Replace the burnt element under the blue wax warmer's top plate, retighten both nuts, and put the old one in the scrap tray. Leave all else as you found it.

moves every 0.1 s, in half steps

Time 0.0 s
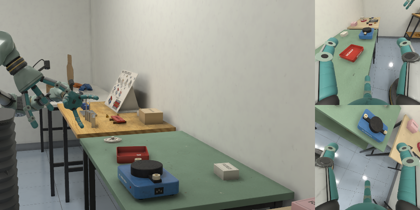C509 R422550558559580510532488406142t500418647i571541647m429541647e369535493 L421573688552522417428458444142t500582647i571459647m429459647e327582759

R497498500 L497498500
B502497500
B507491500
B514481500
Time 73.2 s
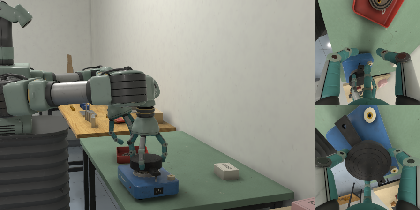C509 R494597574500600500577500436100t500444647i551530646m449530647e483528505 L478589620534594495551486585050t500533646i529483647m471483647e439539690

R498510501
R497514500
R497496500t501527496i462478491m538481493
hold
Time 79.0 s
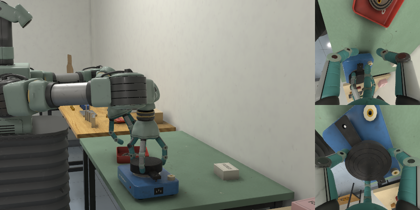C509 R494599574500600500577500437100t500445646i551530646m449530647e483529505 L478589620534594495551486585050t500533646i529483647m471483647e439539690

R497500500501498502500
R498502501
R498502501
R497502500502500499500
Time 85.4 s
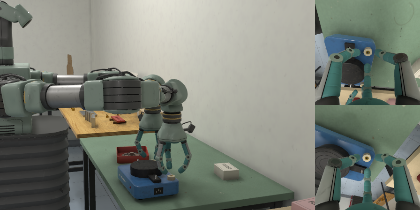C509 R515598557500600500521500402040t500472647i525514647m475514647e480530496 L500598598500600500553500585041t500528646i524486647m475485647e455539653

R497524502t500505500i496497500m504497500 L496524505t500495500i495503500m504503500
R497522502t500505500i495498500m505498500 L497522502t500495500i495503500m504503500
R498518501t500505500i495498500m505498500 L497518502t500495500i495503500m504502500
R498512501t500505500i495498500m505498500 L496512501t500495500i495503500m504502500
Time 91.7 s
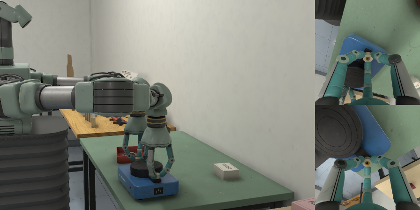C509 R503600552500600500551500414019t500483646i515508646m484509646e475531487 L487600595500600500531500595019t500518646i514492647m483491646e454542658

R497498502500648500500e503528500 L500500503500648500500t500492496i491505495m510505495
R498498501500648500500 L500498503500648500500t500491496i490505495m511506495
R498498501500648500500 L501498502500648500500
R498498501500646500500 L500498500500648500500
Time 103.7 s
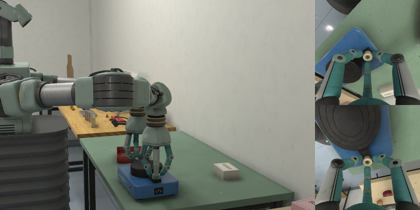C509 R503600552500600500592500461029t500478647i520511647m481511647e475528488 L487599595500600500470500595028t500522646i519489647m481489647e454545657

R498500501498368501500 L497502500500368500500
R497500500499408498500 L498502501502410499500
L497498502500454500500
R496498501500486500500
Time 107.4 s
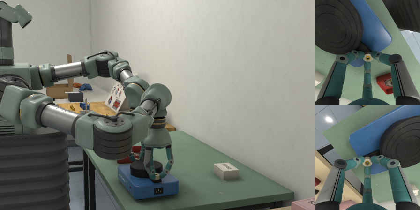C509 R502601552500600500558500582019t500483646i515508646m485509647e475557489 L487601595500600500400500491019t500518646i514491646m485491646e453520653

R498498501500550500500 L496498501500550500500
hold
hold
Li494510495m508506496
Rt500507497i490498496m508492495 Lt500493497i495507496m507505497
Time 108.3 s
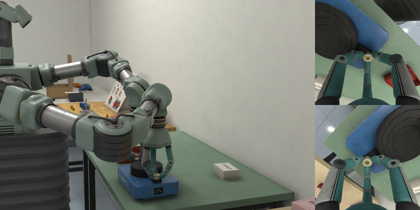C509 R503600552500600500569500572023t500480647i517510646m483509647e475557490 L487600595500600500400500506023t500520647i515490646m483489647e453520653

R497492500499386498500t500497500i503502500m498502500 L497492502502386499500t500503500e502514503
R497492502500368500500 L497492502500368500500t500501500m499501499
R497494502500358500500m498501500 L497494502500358500500
R497496502500354500500 L498496501500354500500i501500500m499500500
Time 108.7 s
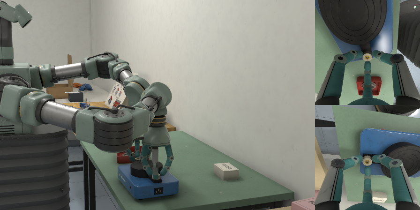C509 R503600552500600500497500600028t500478647i519511647m481511647e475551488 L487600595500600500426500433026t500522647i517489646m482490646e453522654

R497496500500352500500 L498496501500352500500i502500500m499499500
R497496500500352500500 L498498501500352500500t500501500
R498496501500352500500 L497498502500352500500m499499500
R497496502499354498500 L497498502502352499500
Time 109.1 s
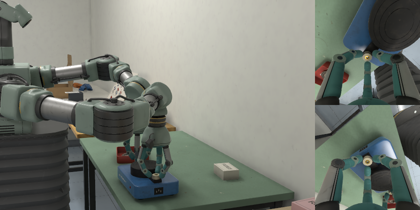C509 R503600552500600500420500560029t500478647i519511647m481511647e475545487 L487600595500600500507500400028t500523647i519489647m481489646e454524655

R497496502499354498500 L497496502502352499500
R496496501499354498500 L496498501502352499500e502528503
R497498500498352501500 L497496500499354498500
R498498501498352501500 L497498500499354498500
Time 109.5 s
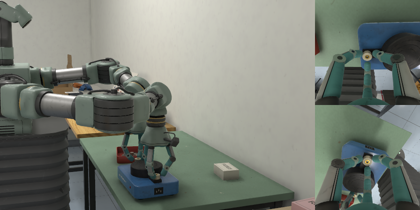C509 R503600552500600500403500475028t500478647i519511647m481511647e475540487 L487600595500600500582500443029t500523647i519489647m481489646e454528656

R498496501500352500500 L498498501500354500500
R497496502500354500500 L498498501500352500500
R496496501500354500500 L497498502500352500500
R497498502500352500500 L497496502500352500500
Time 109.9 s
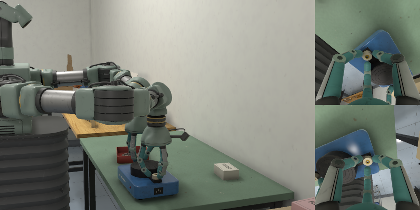C509 R502600552500600500459500409028t500478647i519511647m481511647e475535487 L487600595500600500596500529029t500523647i519489647m481489646e454533657

R498496501500352500500 L497498502500352500500e501536502
R498498501500352500500 L498498501500352500500
R498498501500354500500 L498498501502352499500
R497496502500354500500 L498498501502354499500
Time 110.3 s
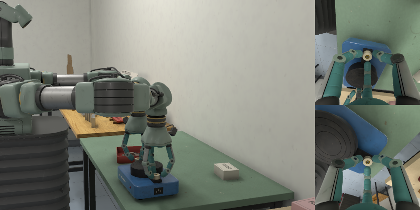C509 R503600552500600500546500411028t500478647i519511647m481511647e475531488 L487600595500600500537500593029t500523647i519489647m481489646e454538657

R498496501500352500500 L496498501500354500500
R497498502500352500500 L496498501500354500500e500544493
R498500501500358500500 L496500501500358500500
R497502502500370500500 L498502501500368500500
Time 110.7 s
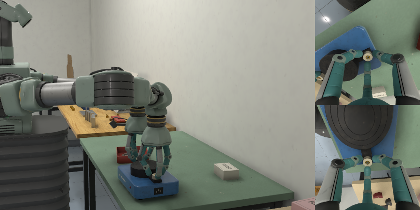C509 R503600552500600500598500479028t500478647i519511647m481511647e476527489 L487600595500600500452500588029t500523647i519489647m481489646e454545657

R497500500499408498500 L498502501499408498500
hold
R497498500500486500500 L496498501500486500500
hold
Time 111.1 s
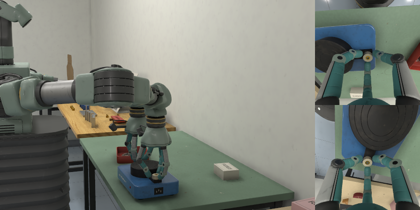C509 R503600552500600500600500509028t500478647i519511647m481511647e475525489 L487600595500600500428500569029t500523647i519489647m481489646e454549657

hold
R497498502500506500500t500504500i497498500m504498500 L498498501500506500500t500497500i497502500m502501500
R497498502500516500500t500506500i496497500m505497500 L498498501500518500500t500495500i496503500m504502500
R497498502500542500500m505497500 L498498501499544498500t500495500
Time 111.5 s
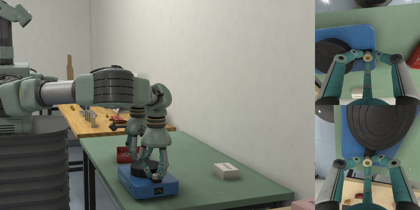C509 R502600552500600500600500504022t500481647i517510647m483510647e475526489 L487600595499600500432500574023t500520647i517491647m483490646e454548656

R498498501500572500500i496497500 L498498501499572498500t500495500i496503500m504502500
R498498501500606500500t500500499i495498500m501499499 L498498501499604498500t500500499i495502500m500500501
R498498501500628500500t500504498i495499498m505496497 L498498501500628500500t500497499i497502499m503502499
R498498501500642500500t500508497i492497496m509493495 L500498503500642500500t500494497i494504496m507504496
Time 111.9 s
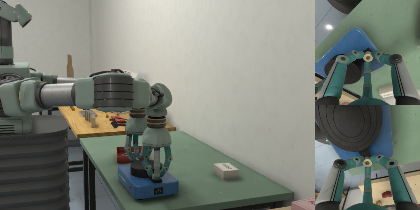C509 R503601552500600500582500443020t500482647i515508647m484510647e476528488 L487600595500600500490500599021t500519647i514491647m484491647e454544657

R496498501500646500500t500508497i491497495m510492495 L500498503500646500500t500490496i491507494m511506494
R496498501500648500500t500508497i490496495m511491494 L500498503500648500500t500490496i490508494
R496498501500648500500t500509496i489496494 L498498501499648498500i490508494m508506496
R496498501500648500500i488496494m511490493 L498496501499648498500
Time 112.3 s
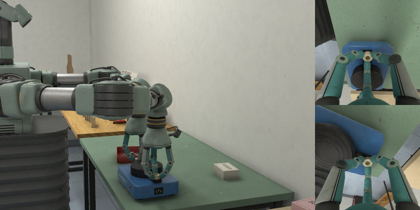C509 R503601552500600500507500400018t500483647i515508646m485510647e476532488 L487601595500600500571500570019t500518646i514491646m486491646e454537657

R496496501500648500500 L498498501499646498500
R496496501500646500500m511490494 L500496500500648500500e502478489
R497498502500646500500 L500498500500648500500
R495498503500648500500 L500498500500648500500
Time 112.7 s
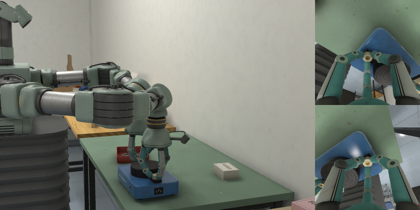C509 R503601552500600500427500432018t500483646i515508646m485510647e475537487 L487601595499600500599501488019t500517646i514490646m486490646e454532657

R495496503500648500500 L499496498499648498500
R495496503500648500500 L499498498499648498500i491510494
R495496503500646500500 L497498500499648498500
R497498502500646500500i487497494m510490494 L497498500500648500500
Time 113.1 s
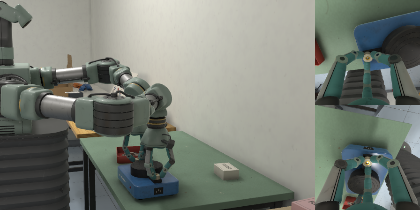C509 R503601552500600500401500515018t500483647i516507646m486510647e475542487 L487601595500600500553500415019t500517646i514491646m485490646e454528656

R498498504500646500500 L497498500500648500500
R498498504500648500500 L497498500500648500500
R498496504500648500500 L497498500500648500500
R498496504500648500500 L497498500500648500500
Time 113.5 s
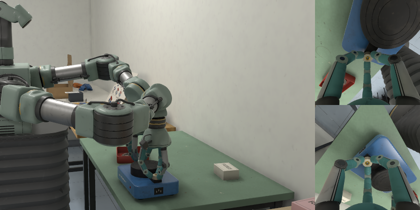C509 R502601552500600500450500587018t500483647i515508646m485509647e475547487 L487601595500600500466501406019t500517646i514491646m485490646e454524655

R498498504500648500500 L497498500500648500500
R498498504502648499500 L497498500498646501500
R500498503500646497500 L497498500500646500500
R500498503500646500500 L497498500500648500500
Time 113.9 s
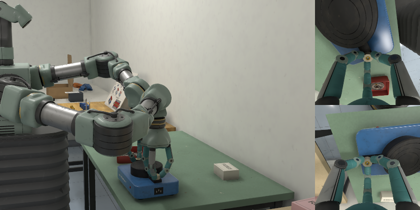C509 R502601552500600500526500596018t500483647i515508646m485509647e475553488 L487601595500600500410500457019t500517646i514491646m485491646e453521654

R500496503500638500500i487498495 L496498501500640500500
R498496501500598500500 L497498502500598500500
R498498501500550500500 L497498502500550500500
Rt500508497i489499496m509491495 Li493511495m508506496
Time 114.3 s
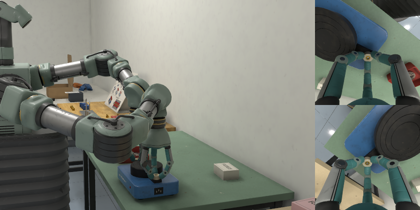C509 R502601552500600500579500561018t500483647i514508646m484509647e474558490 L487601595501600499402501521019t500518647i513490646m485491646e453519653

Rt500507497i491499496m508491495
R498498501499500498500
Rt500508497i490498495m510491495
Rt500509496i489498494m511491493
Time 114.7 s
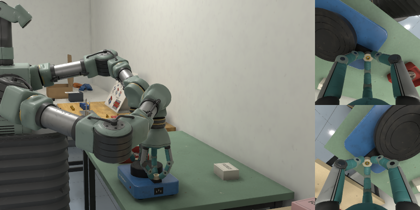C509 R502601552500600500580500561018t500483647i514508646m484509647e474558490 L487601595501600499402501521019t500518647i513490646m485491646e453519653

Rt500507497i491498496m509493495 L497500502503500500500t500493497i494507496m506504497
R500498500500492500500t500502499i497499499m503497499 L496498501503494500500t500498499i498503499m502501499
R500496500500480500500t500499500i501500500m499500500 L496498501503480500500t500501500i501500500m499500500e504510495
R500494500500448500500t500498500i502501500m498501500 L497496502501448502500t500502500i502499500m498499500
R498492501499416498500t500497500i503502500m497502500 L498494501501416502500t500504500i503498500m497499500
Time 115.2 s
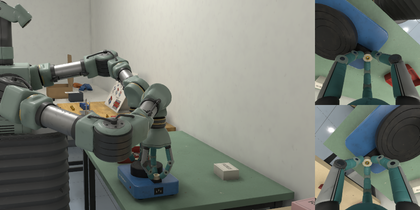C509 R503601552500600500572500570022t500481647i515509647m483509647e475557490 L487600595500600500400500509022t500519647i515490647m483489647e453520654

R498492501499384498500t500497500i503502500m497502500 L498494501500384500500
R497492502500366500500i503501500m497502500 L497494500502366499500m498500500
R496494501498356501500 L496494501500356500500i502499500
R496496501500352500500m500501499 L497496502500354500500i502500500
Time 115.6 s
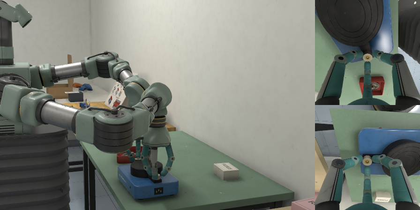C509 R503600552500600500504500600028t500478647i519511646m480511647e475551488 L487600595500600500422500438027t500523647i517489647m481489647e453521654

R498496501500352500500 L497496502500352500500
R498496501500352500500 L498498501500352500500
R498496501499354498500 L498498501500352500500
R497498502499354498500 L497498502500352500500e504526502
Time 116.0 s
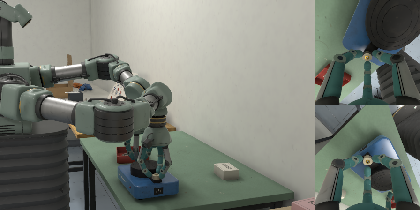C509 R503600552500600500432500573029t500478647i519511646m480512646e475545487 L487600595499600500489500401028t500523647i519489647m481489647e454524655

R497498502500354500500 L497496502502354499500
R497496502500352500500 L496498501502354499500
R497496500500352500500 L497496500500354497500
R497496500499352498500 L498498501499352498500
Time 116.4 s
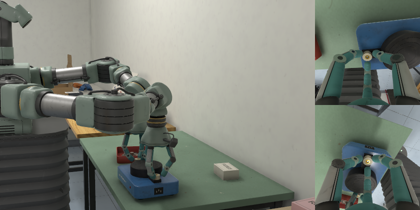C509 R503600552500600500400500493028t500478647i519511646m481511646e475539487 L487600595500600500570500429028t500523647i519489647m481489647e454527656

R497498500499354498500 L497498502499352498500e504534502
R497496502499354498500 L497498502500352500500
R497496502500352500500 L498496501500352500500
R498496501500352500500 L498496501500352500500
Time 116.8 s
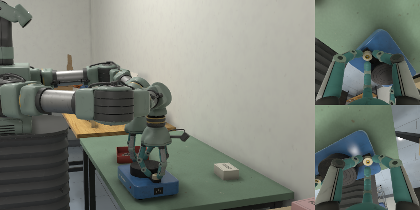C509 R503600552500600500453500412028t500478647i519511646m480512646e475535487 L487600595500600500598500522028t500523647i519489647m481489647e454533657

R498498501500352500500 L496498501500352500500
R498498501500354500500 L496498501500354500500
R497498502497352500500 L496498501500354500500
R498496501499352498500 L498498501500352500500
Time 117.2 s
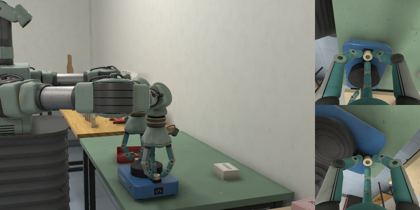C509 R503600552500600500539500408028t500478647i519511646m480512646e475531488 L487600595500600500544500590028t500523647i519489647m481489647e454538657

R497496502499352498500 L498498501500352500500m499499500
R497498500500354500500 L498500501500354500500e499544496
R497500502500358500500 L497502502500358500500
R497502500498368501500 L497502502500368500500
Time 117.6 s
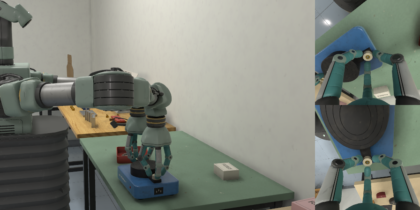C509 R503600552500600500596500473028t500478647i519511646m480512646e475527488 L487600595500600500458500591029t500523647i519489647m481489647e454544657

R498500501500410500500 L498500501502408499500
R498498501500454500500
hold
hold
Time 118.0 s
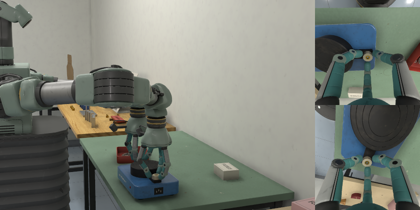C509 R503600552500600500599500513028t500478647i519511646m480512646e475525489 L487600595500600500425500567029t500523647i519489647m480488647e454547656

hold
R497498502499506498500t500506499i497498500m503498500 L497500502499506498500t500495500i496503500m504502500
R496500501499514498500i496498500 L497500502499516498500i495503500m504503500
R496500501500534500500t500506499i496498500m504498500 L497500502500538500500t500494500i495503500m504503500
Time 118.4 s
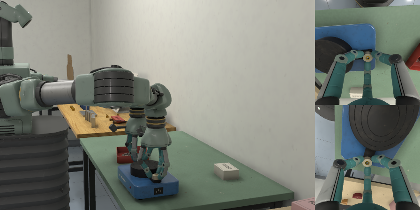C509 R502601552501600500600499508023t500481647i517509647m482510646e475526489 L487601595500600500429500571022t500519647i516491647m483490647e454548657

R497498500500558500500t500499500i496498500m504498500 L497498502500562500500t500499500i495503500m505503500
R498498501500590500500t500499500i496498500m499500500 L498498501500596500500t500497498i495504497m504502498
R498498501500614500500t500505498i494497497m504496498 L498498501500622500500t500492496i490508494m511505495
R498498501500630500500t500510496i489495494m509494495 L498498501500640500500t500486494i485511490m516508491
